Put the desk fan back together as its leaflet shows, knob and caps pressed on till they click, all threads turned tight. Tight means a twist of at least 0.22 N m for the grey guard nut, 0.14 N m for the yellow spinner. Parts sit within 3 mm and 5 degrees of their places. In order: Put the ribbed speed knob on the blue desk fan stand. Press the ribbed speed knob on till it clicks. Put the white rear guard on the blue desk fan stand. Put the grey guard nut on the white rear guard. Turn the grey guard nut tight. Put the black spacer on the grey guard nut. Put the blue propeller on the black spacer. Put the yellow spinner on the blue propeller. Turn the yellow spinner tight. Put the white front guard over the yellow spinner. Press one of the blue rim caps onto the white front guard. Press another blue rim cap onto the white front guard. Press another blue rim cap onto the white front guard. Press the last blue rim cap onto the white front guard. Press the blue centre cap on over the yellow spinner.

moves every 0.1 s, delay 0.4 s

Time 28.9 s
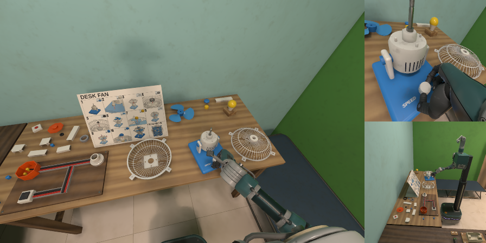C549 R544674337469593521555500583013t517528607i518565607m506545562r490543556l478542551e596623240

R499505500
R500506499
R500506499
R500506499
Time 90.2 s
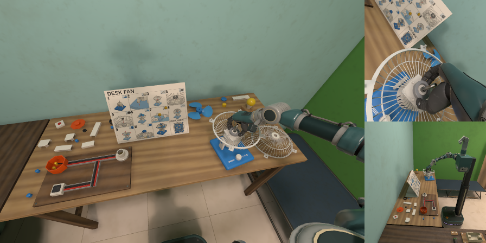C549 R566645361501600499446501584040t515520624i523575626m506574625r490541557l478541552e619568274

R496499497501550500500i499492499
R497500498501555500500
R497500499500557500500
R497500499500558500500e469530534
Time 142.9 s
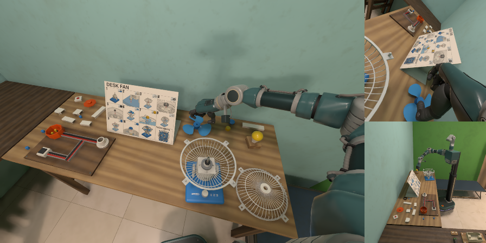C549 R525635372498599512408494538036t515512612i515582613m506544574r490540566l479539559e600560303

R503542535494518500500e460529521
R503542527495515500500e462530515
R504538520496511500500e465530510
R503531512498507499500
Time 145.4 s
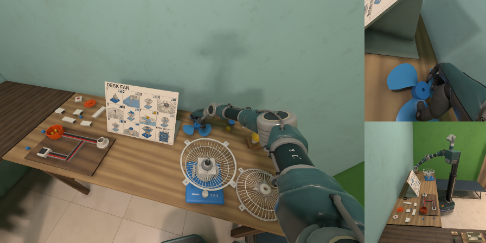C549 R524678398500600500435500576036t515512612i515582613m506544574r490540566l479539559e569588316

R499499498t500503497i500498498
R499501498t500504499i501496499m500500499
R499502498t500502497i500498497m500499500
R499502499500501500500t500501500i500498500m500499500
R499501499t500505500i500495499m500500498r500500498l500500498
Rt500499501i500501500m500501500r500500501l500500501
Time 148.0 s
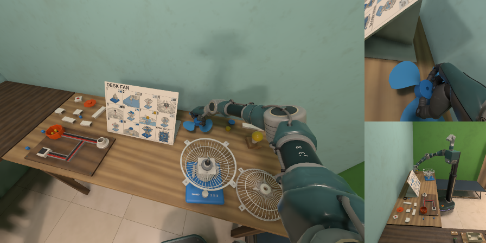C549 R524666397500600500432500574025t516520607i516574608m506545563r490542556l478542551e576577316

R501452460501487500500t501510498i502490497
R501457454501486500500m500501499
R501462450500486500500t501511497e532485474
R501468446500486500500e529488472
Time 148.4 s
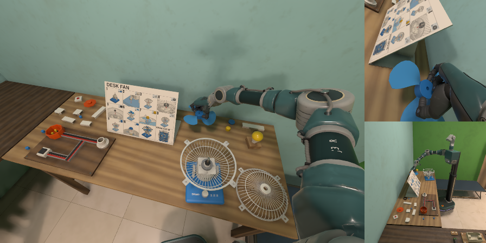C549 R525643387499600501422499563024t516520607i516573608m506545563r490543556l478542551e589563311

R501474443500486500500e528491470
R501480441500486500500e526494469
R501485439500486500500
R501490438500487500500
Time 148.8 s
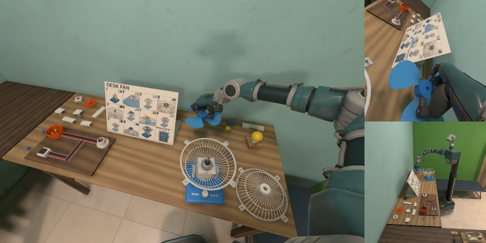C549 R526629368499600503412498547025t516520607i517573608m506546562r490543556l478542551e603556301

R501495438500488500500
R501501441500490500500
R500506447499492500500
R500509457499494499500
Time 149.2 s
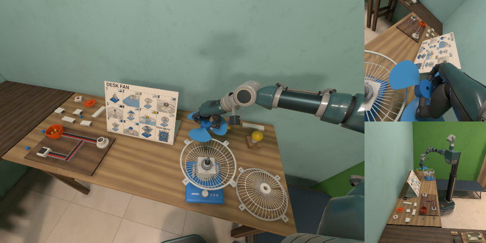C549 R527621345499600505405497530025t516520607i517573608m506546562r490543556l478542551e613554288

R500510469
R499508481500498500500
hold
Rt500508498i500493497
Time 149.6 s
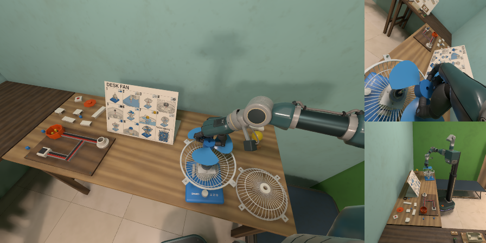C549 R528623324499600505402498519025t516520607i517573608m506546562r490543556l478542551e619557277

R499499499t500505499i500495498
hold
Rm500499501
hold
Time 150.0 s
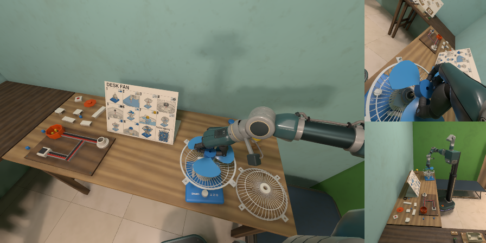C549 R528626320498600505401498517025t516520607i517573608m506546562r490543556l478542551e620558275

R499500499
R499501499
hold
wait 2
R500503497
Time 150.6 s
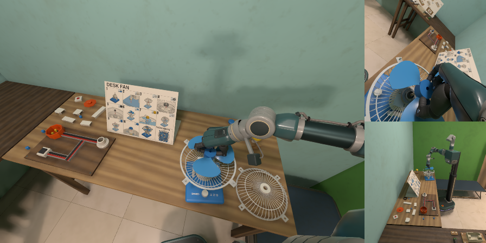C549 R528626320498600504401498517025t516520607i516573608m506545563r490543556l478542551e620558274

R501507495
R501509495501500499500
R500507497
hold
hold
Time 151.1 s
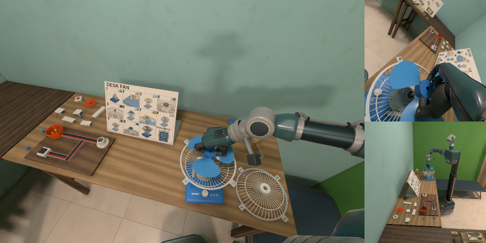C549 R528627319498600504401498517024t516520607i516573608m506545563r490543556l478542551e620558274

hold
R498501499e501497501
R497502500
R497503501
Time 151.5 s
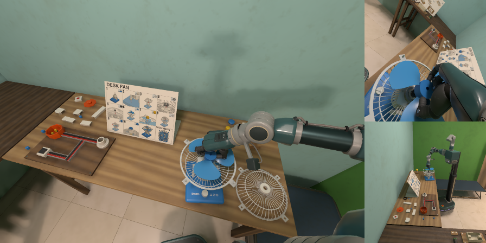C549 R528629319499600505401498517024t516520607i516573608m506545563r490543556l478542551e620558274

R497504501
R498504500500500501500
R499504499
R500503498
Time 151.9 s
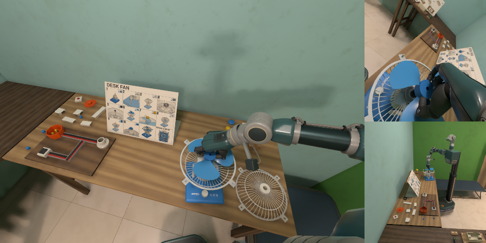C549 R528631319499600505401498517024t516520607i516573608m506545563r490543556l478542551e620558276

hold
hold
hold
R499507498
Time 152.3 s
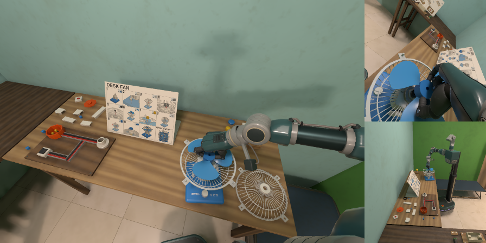C549 R528632319498600505401497517025t516520607i516573608m506545563r490543556l478542551e619559276

R499514498
R499518498
R499515499t501506499i501494498
R499512498t501507499i501492498
R499508498t501508498i501491497
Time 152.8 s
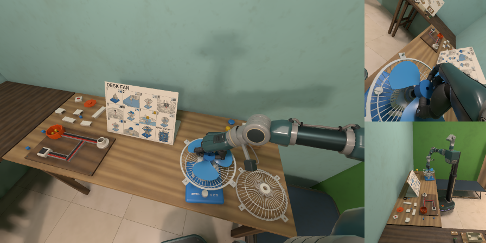C549 R528634319498600505401497517024t516520607i516574608m506545563r490543556l478542551e619559277

R499505498t501507498i501492497m500501499
Rt501508498
Rt501507499
Rt501508498
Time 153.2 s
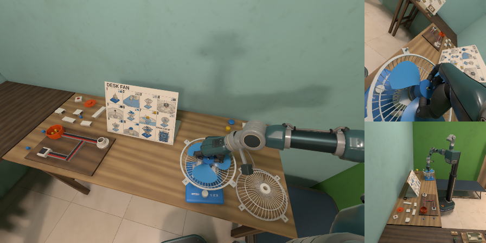C549 R528640319498600505401497517024t516520607i516573608m506545563r490543556l478542551e618560278

Rt501509498i501491497
Rt501504499i501495499
Rt500499500i500499500
Ri500501500
Rt499498500i500502500
Rt499498500i500502499
Rt500497501i500502500
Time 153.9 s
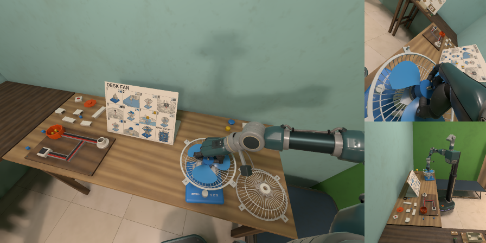C549 R528641319498600505401497517025t516520607i516574608m506546562r490543556l478542551e618560279

Ri500503500
Rt500498500i500502500
hold
hold
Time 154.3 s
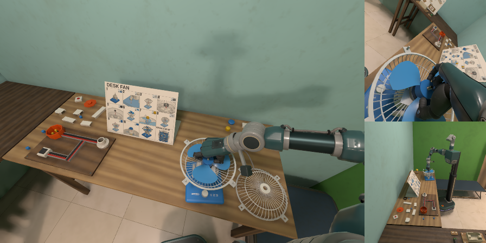C549 R528641319498600505401497517029t515518607i516576608m506546562r490543556l478542551e618560279

R499496499t500499500
R499489499
R498481499m500499503r500499502l500499501
R498476499t501501500m500498507r500497503l500499504
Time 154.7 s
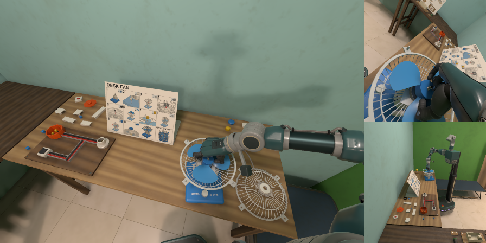C549 R528641319498600505401497517032t515515607i516579608m506546562r490543556l478542551e618560279

R498471499m500498507r500498506l500499503
R499468499m500499507r500499504l501499505
R499473499m500500505l501499504
R499485498r500500502l501499504
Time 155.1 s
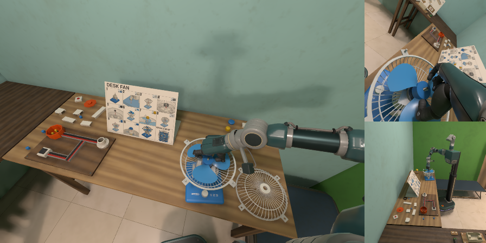C549 R528635320498600505401497517032t515515607i516579608m506544566r490541558l478541553e619559277

Rr500500502l500500502
Rm500500501r500500502
Rr500500502l500500501
Rr500500502
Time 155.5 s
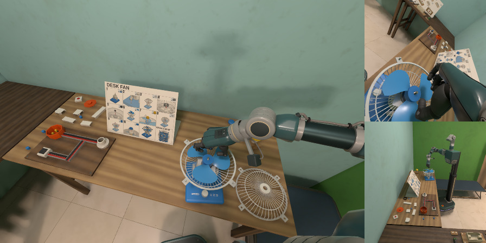C549 R528624320498600505401497517030t516516607i516579608m506543573r490540563l479539558e620558274

Rt501498504i500503506m500500505
Rt502491512i501511514m499505522
Rt501482516i504520516m498527543
Rt497478511i505521509m500552543
Rt499483504i505510503m501554525
Rt499490500i504505500m502533506
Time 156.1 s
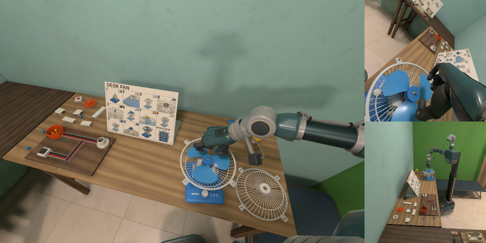C549 R528625320498600505401497517033t517514610i516581612m506543578r490540566l478539560e620558274

Rt500496499m501516500
hold
R500500500t499504501i501497501m500496500
R506499508t499510501i500492500m500489499
